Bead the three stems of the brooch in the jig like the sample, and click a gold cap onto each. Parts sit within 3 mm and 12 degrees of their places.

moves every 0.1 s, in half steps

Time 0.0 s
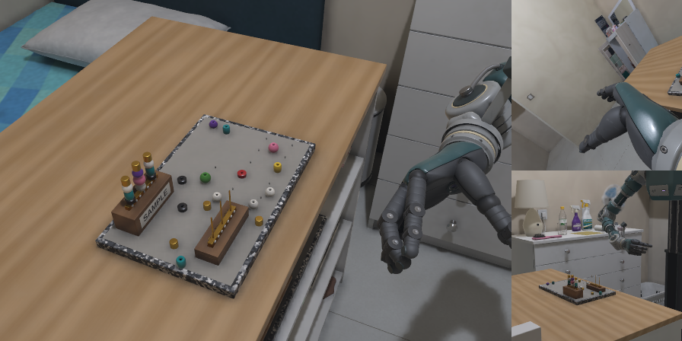C543 R549597322508513401401487491096t515488623i521606624m504606625r487607622l472604602e631568417

R501500497
B503504500
B511514500
B521528500
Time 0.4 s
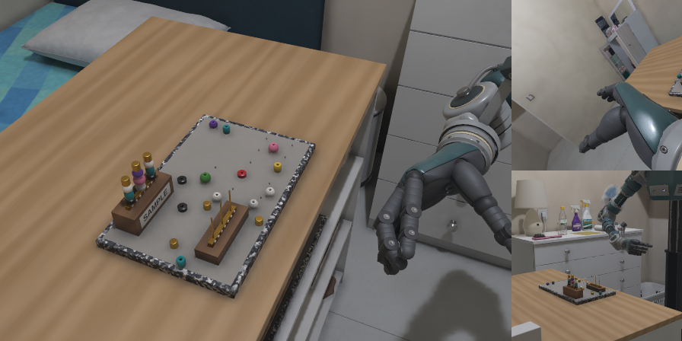C543 R547597321507513401401487491096t515488623i521606624m504606625r487607622l472604602e629568416

B529537500
B529537500
B523529501
B511514500
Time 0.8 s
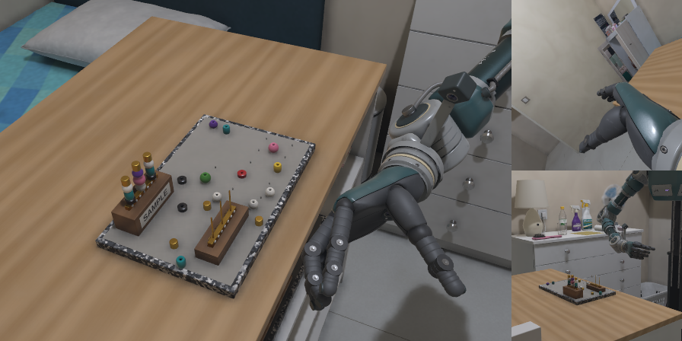C543 R528597312508513401401487490096t515488623i521606624m504606625r487607622l472604602e612568408

hold
hold
hold
hold
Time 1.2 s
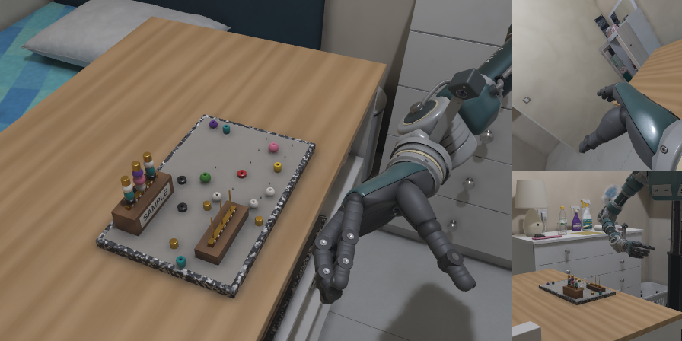C543 R532597314507513401401487491096t515488623i521606624m504606625r487607622l472604602e613568408

hold
hold
hold
hold
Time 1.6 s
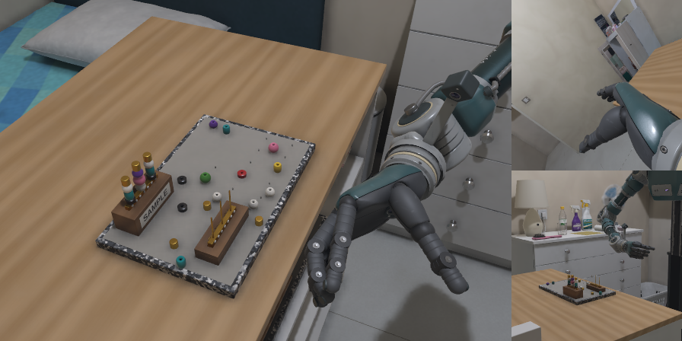C543 R530597313508513401401487491096t515488623i521606624m504606625r487607622l472604602e612568408

hold
hold
Rm500499500
Ri498500500m500488501r500494501l500499500
Ri496500500m500457488r500467498l502482507
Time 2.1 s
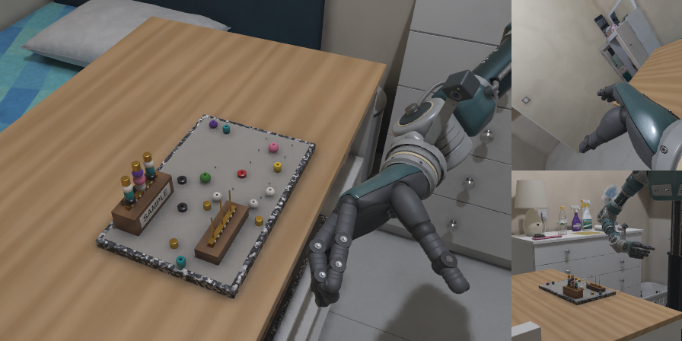C543 R530597313508513401401487491096t515488623i520606624m504598626r487602622l472603603e612568408

Ri495500500m502442464r502439474l505451500
Rm502457455r502446453l507438474
Ri498500500m502481466r504471452l505458454
Rr502493474
